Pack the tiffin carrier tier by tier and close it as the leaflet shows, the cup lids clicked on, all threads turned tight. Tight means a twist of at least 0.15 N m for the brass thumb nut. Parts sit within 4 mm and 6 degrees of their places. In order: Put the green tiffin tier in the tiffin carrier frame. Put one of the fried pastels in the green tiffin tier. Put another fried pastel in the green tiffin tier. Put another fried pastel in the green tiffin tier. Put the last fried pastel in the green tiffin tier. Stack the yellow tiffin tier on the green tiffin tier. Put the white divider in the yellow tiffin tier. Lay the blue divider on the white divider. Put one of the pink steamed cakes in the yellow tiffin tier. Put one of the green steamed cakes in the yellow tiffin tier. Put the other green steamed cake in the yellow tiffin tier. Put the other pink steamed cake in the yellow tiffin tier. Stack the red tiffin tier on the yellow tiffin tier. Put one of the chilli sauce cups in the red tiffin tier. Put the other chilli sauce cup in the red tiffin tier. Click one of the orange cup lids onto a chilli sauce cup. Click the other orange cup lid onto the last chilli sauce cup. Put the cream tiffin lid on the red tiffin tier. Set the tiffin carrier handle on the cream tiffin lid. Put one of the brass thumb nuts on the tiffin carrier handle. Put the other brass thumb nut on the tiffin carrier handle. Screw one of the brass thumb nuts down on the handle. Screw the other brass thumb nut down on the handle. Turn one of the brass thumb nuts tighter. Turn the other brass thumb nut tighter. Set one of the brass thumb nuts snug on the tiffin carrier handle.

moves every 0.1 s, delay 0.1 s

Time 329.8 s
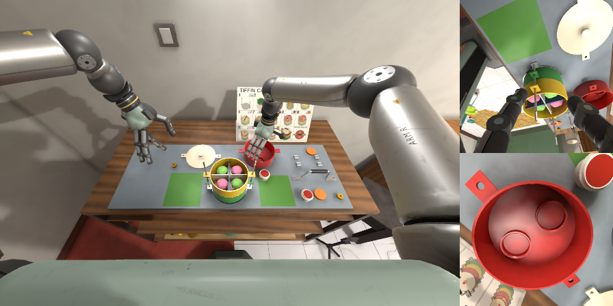C552 R537648376497600495443494418126t500402629i523597632m500597632r477597632e573543320 L439604343537593490542493591045t500544645i523408637m500482657r477408637e376521284 E500552

R500505498
R499511499
R499518499
R500522499
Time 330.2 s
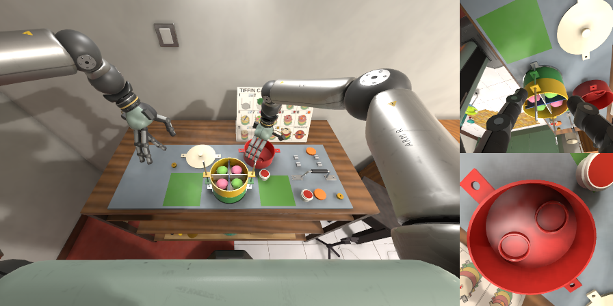C552 R536651377497600495443494418126t500402629i523597632m500597632r477597632e572545320 L439604343536593490542493590045t500544645i523408637m500482657r477408637e376521285 E500552

R501519498
R501513498501500499500
R500505499
R500501498
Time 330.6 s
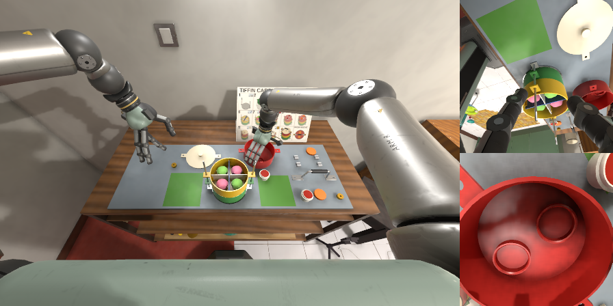C552 R536659376498600495443495418126t500402629i523597632m500597632r477597632e570550320 L439604343536593490542493590045t500544645i523408637m500482657r477408637e376521284 E500552

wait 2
R501499499t500502502i500498501m500498501r500498501
Rt500506504i500494503m500494503r500494503
Rt500506505
Ri500495504m500495504r500495504
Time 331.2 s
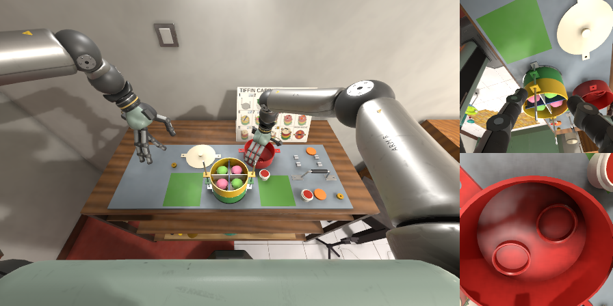C552 R536659376498600496443495418126t500403630i523594633m500595633r477595633e570551320 L439604343536593490542493591045t500544645i523408637m500482657r477408637e376521284 E500552

Rt500503503i500495504m500494504r500495504
Rt500499500m500495504r500495504
Rt500499499i500494504m500494504r500493504
Ri500494504m500499500r500494504
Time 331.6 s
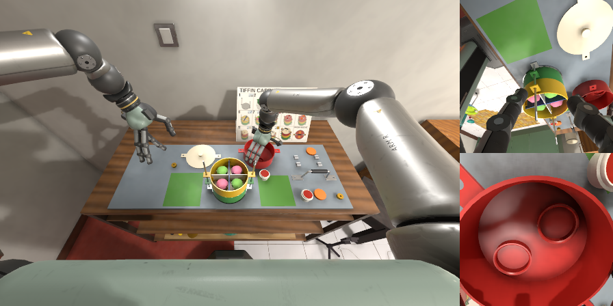C552 R536659377498600496443495418126t500407633i523588638m500589637r477589638e570551321 L439604343536593490542493591045t500544645i523408637m500482657r477408637e376521284 E500552

Rm500500499r500495503
Ri500495503m500501499r500496503
Ri500499500r500501500
Rt500509506i500496502m500496503r500496502
Rt500519511i500491504m500490505r500491504
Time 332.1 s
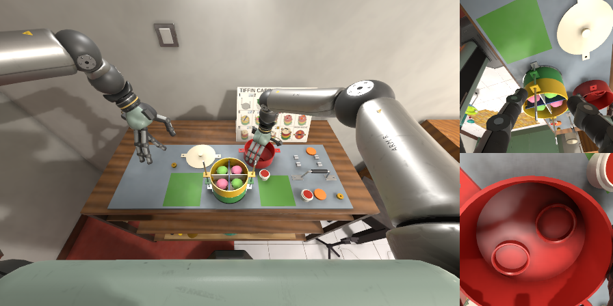C552 R536659376498600496443495418126t500405632i523583641m500588637r477584641e570551321 L439604343536593490542493591045t500544645i523408637m500482657r477408637e376521284 E500552

Rt500526512i500487505m500487506r500486505
Rt500524511i500487505r500486505
Rt500523511i500486506m500488506r500486506
Ri500485506r500485506
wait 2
R501494499
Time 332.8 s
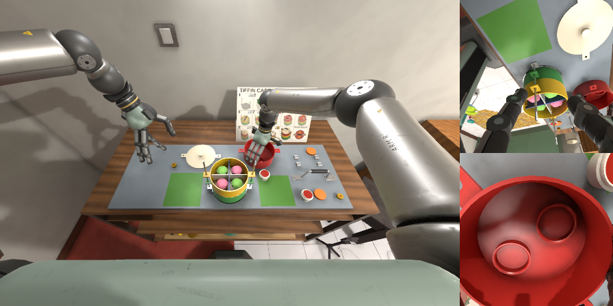C552 R536659377498600496443495418126t500410635i523582641m500585639r477582641e570551321 L439604343536593490542493591045t500544645i523408637m500482657r477408637e376521285 E500552

R501486498
R499475497
R497465495
R494453491
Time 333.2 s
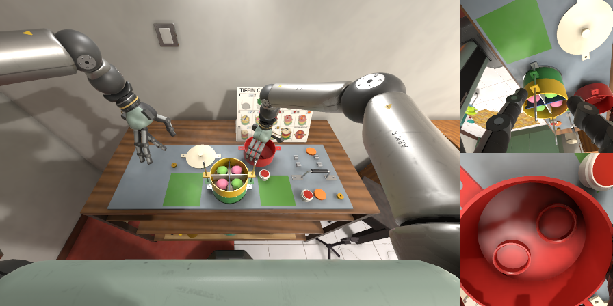C552 R536651376498600496443495418126t500410635i523582642m500585639r477582641e571547320 L439604343536593490542493590045t500544645i523408637m500482657r477408637e376521284 E500552

R491447486
R489443484e504465493
R488441484e502464491
R488440484e499466491
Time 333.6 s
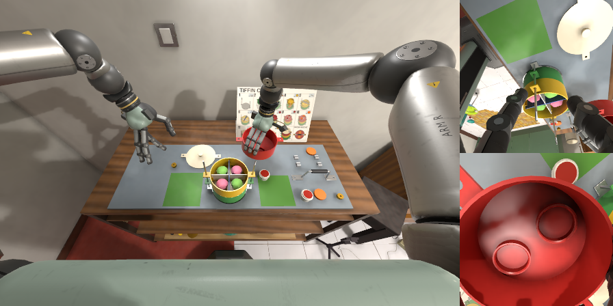C552 R531628371497600496443495418126t500410635i523582641m500585639r477582641e576533317 L439604343536593490542493591045t500544645i523408637m500482657r477408637e376521284 E500552

R488442483t500521510e496467490
R485445481e492463487
R481450477e489461485
R473468466499500500500e490471488
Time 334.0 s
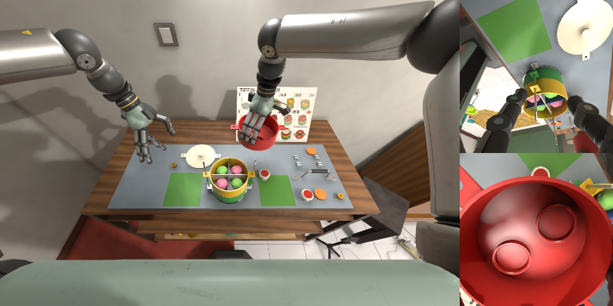C552 R525604363497600496443495418126t500410635i523582642m500585639r477582641e576517312 L439604343536593490542493591045t500544645i523408637m500482657r477408637e376521284 E500552

R465488457e493486494
R462500452e492497500
R462505454e490502503
R464511456e487505506
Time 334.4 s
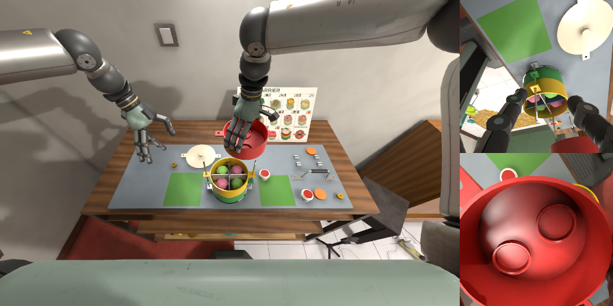C552 R510599345498600496443495418126t500410635i523582642m500585639r477582641e573508309 L439604343537593490542493591045t500544645i523408637m500482657r477408637e376521285 E500552

R469516461e486509508
R480524473e489514509
R491529487e493518510
R498525495e497516508
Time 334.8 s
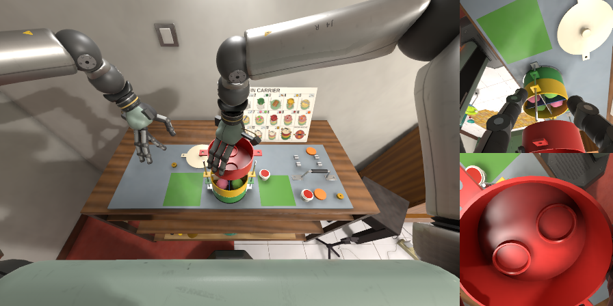C552 R498608332498600496443495418126t500410635i523582642m500585639r477582641e568512312 L439604343537593490542493591045t500544645i523408637m500482657r477408637e377521285 E500552

R502517499500500501500t500520509i500484506m500487505r500485506e499511505
R502507499
R501501499 L501498498
hold
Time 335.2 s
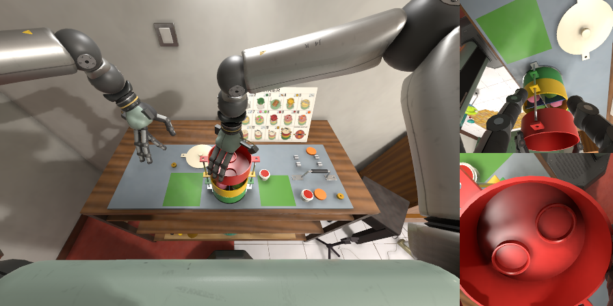C552 R498615331497600496443495418126t500409634i523581642m500584640r477581642e567516313 L439604343536593490542493591045t500544645i523408637m500482657r477408637e376521284 E500552

hold
R501499499
R501501498
R501503498
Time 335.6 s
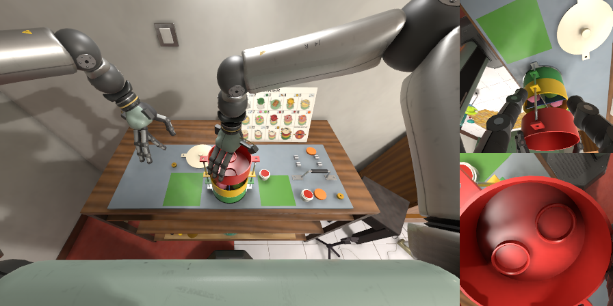C552 R498615331497600496443495418126t500409634i523581642m500584640r477581642e567516314 L439604343537593490542493591045t500544645i523408637m500482657r477408637e376521285 E500552

R501503498500499500500
hold
R501501499500500500500
R501503499
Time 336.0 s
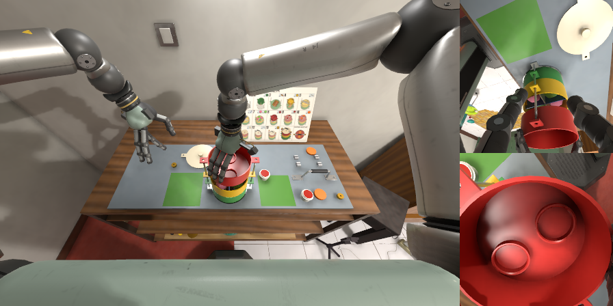C552 R498616331497600495444495418126t500409634i523581642m500584640r477581642e567517314 L439604343536593490542493591045t500544645i523408637m500482657r477408637e376521285 E500552

R501504499
R501504499
R501503498
R501503498
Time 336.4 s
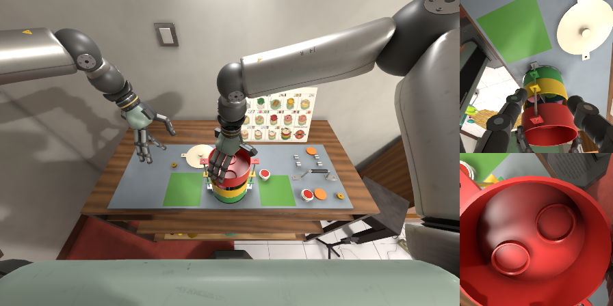C552 R497618331497600495443495418126t500409634i523581642m500584640r477581642e566518315 L439604343537593490542493591045t500544645i523408637m500482657r477408637e376521285 E500552

R501502499
R501501499
hold
hold
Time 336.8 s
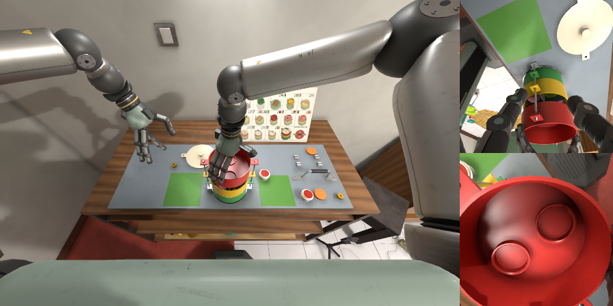C552 R497620331497600495443495418126t500409634i523581642m500584640r477581642e566519315 L439604343537593490542493591045t500544645i523408637m500482657r477408637e376521285 E500552

R501504499
R501509499
R500512499
R500512499
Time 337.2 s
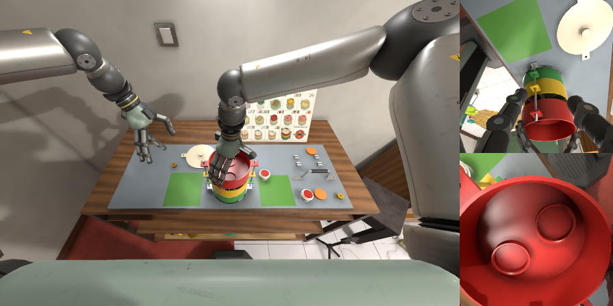C552 R497623331497600495443495418126t500409634i523581642m500584640r477581642e566521316 L439604343537593490542493591045t500544645i523408637m500482657r477408637e376521285 E500552

R501511498
R501508498
hold
hold
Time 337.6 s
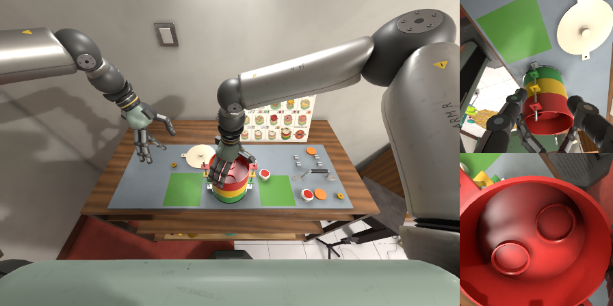C552 R497627331497600495443495418126t500409634i523581642m500584640r477581642e565524317 L439604343536593490542493591045t500544645i523408637m500482657r477408637e376521285 E500552

hold
R502500499t500515508i500490504m500492504r500490504
Rt500505503i500497501m500497501r500497501
Rt500499500i500501500m500501500r500501500
Rt500499500m500501500
R501499499t500500499i500501500m500501500r500501500
Rt500500499i500500499m500500499r500500499
Rt500498498i500502498m500502498r500502498
Rt500493495i500508494m500509495r500508494
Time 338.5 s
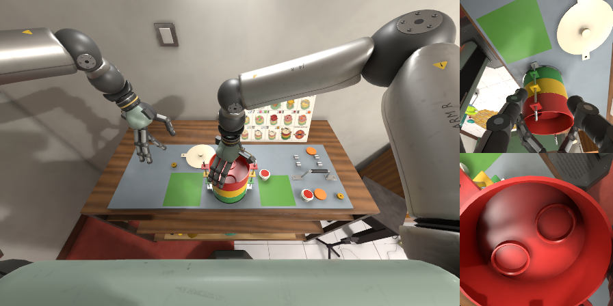C552 R497627331497600495443495418126t500407632i523583641m500586638r477583641e565524317 L439604343537593490542493591045t500544645i523408637m500482657r477408637e376521285 E500552

Rt500492494i500513492m500510495r500512492
Rm500508495r500511493
Rt500497498i500507496
Ri500503498
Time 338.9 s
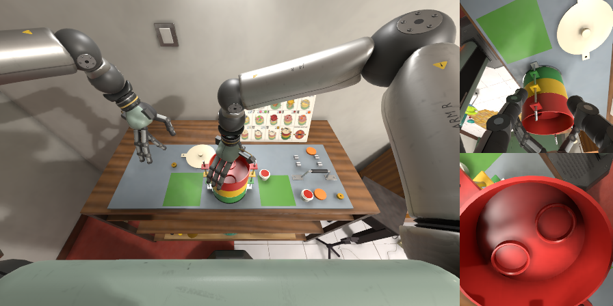C552 R497627331497600495443495418126t500400627i523595633m500596633r477595633e565524317 L439604343536593490542493591045t500544645i523408637m500482657r477408637e376521285 E500552

Rt500501501i500502499m500501499
R501495499t500502502r500501499
R501490499t500503502
R501485499t500502502
R501483499
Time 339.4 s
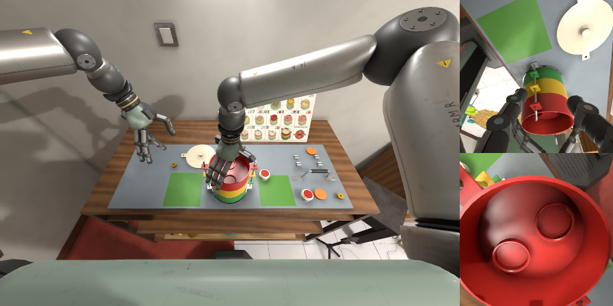C552 R497625331497600495443495418126t500400628i523597632m500596633r477596633e565523316 L439604343537593490542493591045t500544645i523408637m500482657r477408637e376521285 E500552

R501484499e500489496
R501487498
hold
R501498499
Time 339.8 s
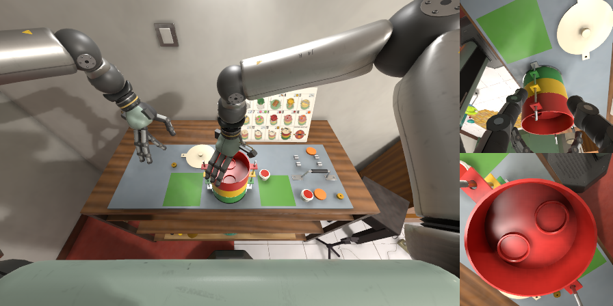C552 R497619331497600496443495418126t500402629i523597632m500596633r477596633e566519315 L439604343537593490542493590045t500544645i523408637m500482657r477408637e376521285 E500552

hold
hold
R501497499
R501494499
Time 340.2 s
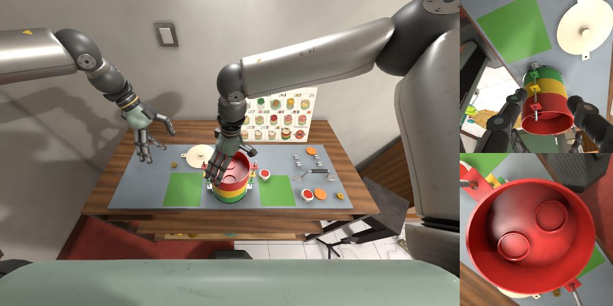C552 R497619331497600495443495418126t500402629i523597632m500596633r477596633e566519315 L439604343537593490542493591045t500544645i523408637m500482657r477408637e376521285 E500552

R501493499
R501494499
R501496499
hold
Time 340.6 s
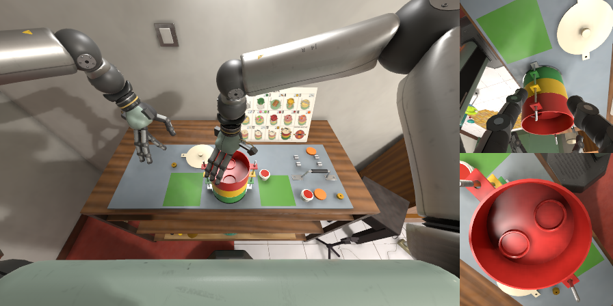C552 R497616331497600495443495418126t500402629i523597632m500596633r477596633e566517314 L439604343537593490542493590045t500544645i523408637m500482657r477408637e376521285 E500552

hold
Rr500502499
Rt500503503i500501500m500498502r500503499
Rt500510508i500502499m500491507r500504498
Rt500518513i500504498m500483512r500501500
Rt500520513m500481512r500503498
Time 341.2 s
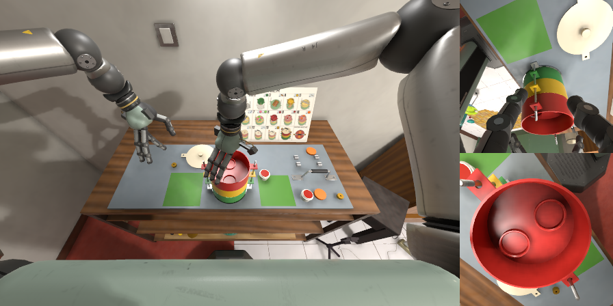C552 R497616331497600495443495418126t500404631i523599631m500594634r477599631e566517314 L439604343537593490542493591045t500544645i523408637m500482657r477408637e376521285 E500552

Ri500503498m500485508r500503498
hold
Rt500505503
hold
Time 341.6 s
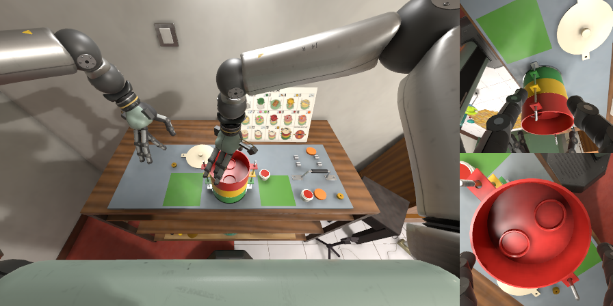C552 R497616331497600495443495418126t500422643i523603629m500575646r477602629e566517314 L439604343537593490542493591045t500544645i523408637m500482657r477408637e376521285 E500552

R502498499t500503501m500497501
R506496500499498500500t500506500m500494500
R511491502499496500500t500509500m500491500
R521484505498492499500t500511500m500490500
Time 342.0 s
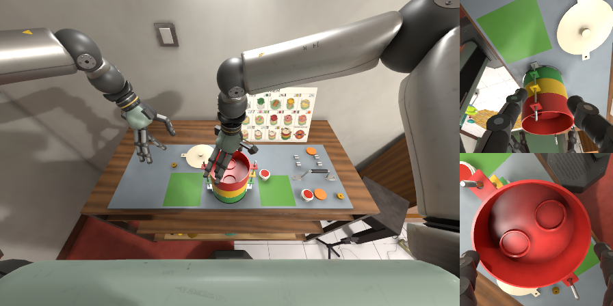C552 R498615331497600495444494417126t500426645i523603629m500571647r477602629e567517314 L439604343537593490542493591045t500544645i523408637m500482657r477408637e376521285 E500552

R532479509497488498500t500511500m500490500
R543480513496483498500t500509500m500489500
R552485516495479498500t500507500m500489500e516484488
R557492517494478498500t500506500m500489500
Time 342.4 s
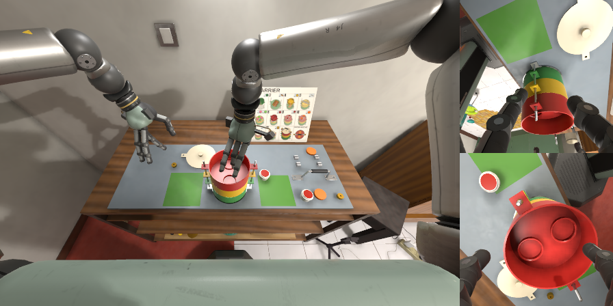C552 R511608336501600490460491409102t500439645i523603629m500559647r477602629e574511310 L439604343537593490542493591045t500544645i523408637m500482657r477408637e376521285 E500552

R556500517494478498500t500506500m500489500
R551512515494479498500t500507499m500489500
R543525513495482499500t500508499m500495500
R526542507497489499500t500508499m500496500
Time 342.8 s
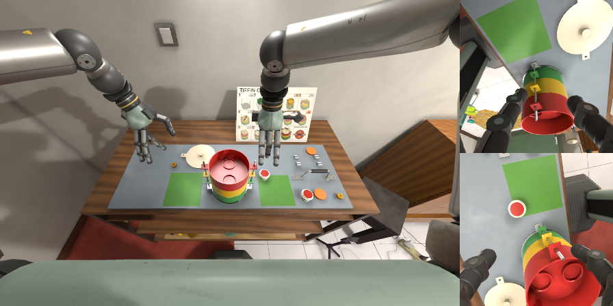C552 R534608343508598482490483402083t500445645i523603629m500545647r477602629e579508307 L439604343536593490542493590045t500544645i523408637m500482657r477408637e376521285 E500552

R508554501t500509500
R501560498t500500501i500499500m500494499e499543519
R500557498t500513500i500496504m500474496r500497503e500544516
R500552498t500499500i500501500m500499500r500501500e500544513
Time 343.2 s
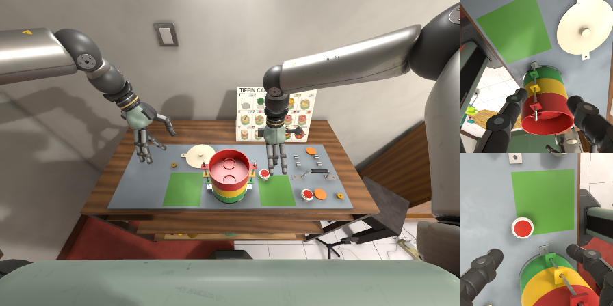C552 R541630345511597480500480402071t500453645i523602629m500541646r477602629e579522313 L439604343536593490542493591045t500544645i523408637m500482657r477408637e376521285 E500552

R500542498t500502500m500506501e500536509
R500530498t500503500i500501499m500510502r500501499
R500517499501500501500t500502499i500501499m500506500
R500507499m500503500
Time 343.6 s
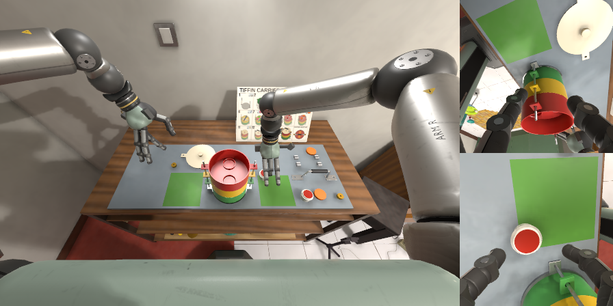C552 R541649345511597480499480402065t500456645i523602630m500538647r477603629e579537317 L439604343536593490542493591045t500544645i523408637m500482657r477408637e376521284 E500552

hold
R501499499
R501499499
hold
hold
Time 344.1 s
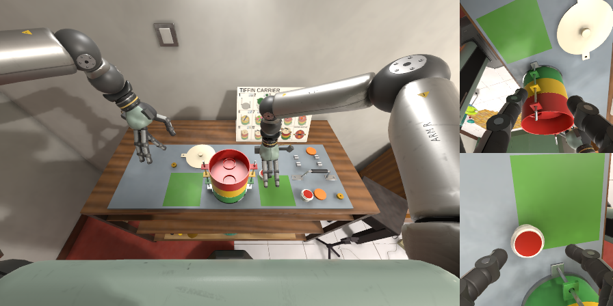C552 R541651345510598481500481402066t500458644i523601630m500541647r477602629e579538318 L439604343536593490542493591045t500544645i523408637m500482657r477408637e376521284 E500552

hold
R500499500
hold
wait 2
R500505499
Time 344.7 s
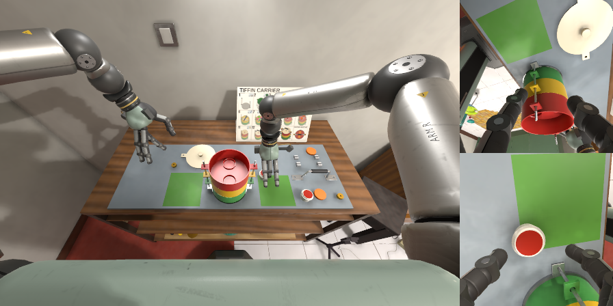C552 R540651345510598481500481402066t500458644i523601630m500541647r477602629e579538318 L439604343536593490542493591045t500544645i523408637m500482657r477408637e376521284 E500552

R500513500500500499500e496513503
R500520500e496523504
R500524499
R501520499
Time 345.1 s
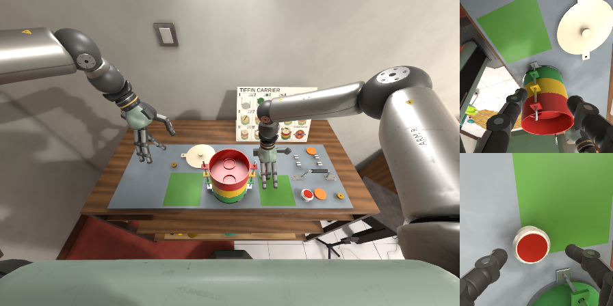C552 R540658346511597480499480402066t500458644i523601630m500541647r477602629e578543319 L439604343537593490542493591045t500544645i523408637m500482657r477408637e376521284 E500552

R501514499501500500500
R501506499
hold
hold
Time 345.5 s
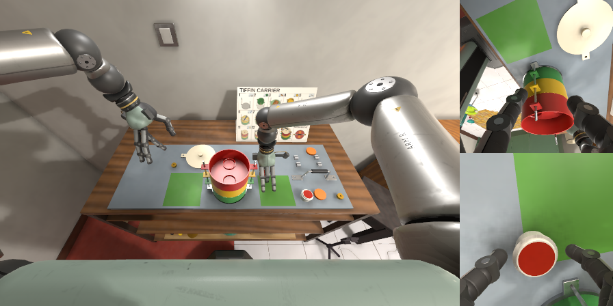C552 R540663346511598481499481402066t500458644i523601630m500541647r477602629e577548319 L439604343536593490542493591045t500544645i523408637m500482657r477408637e376521284 E500552

hold
Rt500502501m500498500
Rt500505501m500495500
hold
Rt500505500m500495500
Rt500505500m500495500
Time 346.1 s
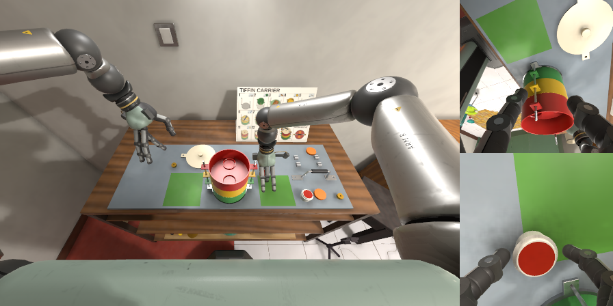C552 R540663346511598481499481402058t500461645i523601630m500537647r477602629e577548319 L439604343536593490542493591045t500544645i523408637m500482657r477408637e376521284 E500552

Rt500505500m500495500
Rt500505500m500495500
Rt500505500m500495500
Rt500505500m500495500
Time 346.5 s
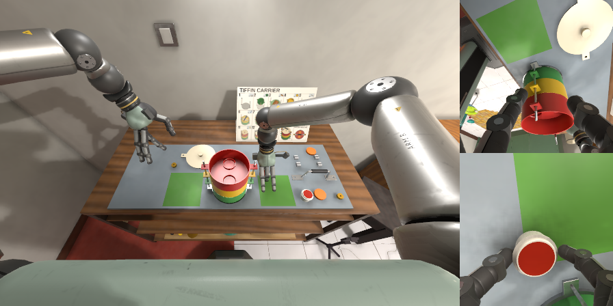C552 R540663346511598481499481402047t500467645i523601630m500531647r477602629e577548319 L439604343536593490542493591045t500544645i523408637m500482657r477408637e376521284 E500552

Rt500502499m500498499
Rt500503499i500499500m500494499r500497503
Ri500498502r500495505
Rt500504499i500497503r500494505
Ri500498501r500496503
